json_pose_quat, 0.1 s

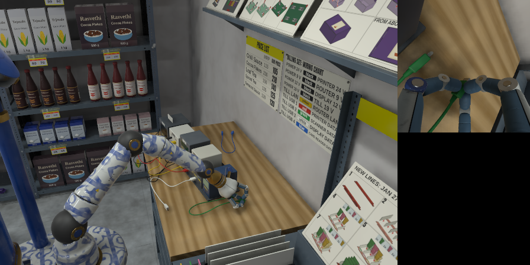R 754 7 882, 65 -19 -74, 11 -93 34, 8, tips 0 -13 133, 8 4 131, -11 9 133. Base. Camera 119 -898 1790, 38 80 -46, 90 -43 -2
{"arm": {"position": [0.754, 0.007, 0.882], "rotation": [0.141, 0.925, 0.113, 0.335], "gripper": 0.008, "thumb": [0.000, -0.013, 0.133], "index": [0.008, 0.004, 0.131], "middle": [-0.011, 0.009, 0.133]}, "base": [0.000, 0.000, 0.000]}

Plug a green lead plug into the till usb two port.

{"arm": {"position": [0.750, 0.003, 0.911], "rotation": [0.139, 0.926, 0.118, 0.331], "gripper": 0.000, "thumb": [0.000, -0.007, 0.129], "middle": [-0.006, 0.002, 0.128]}}
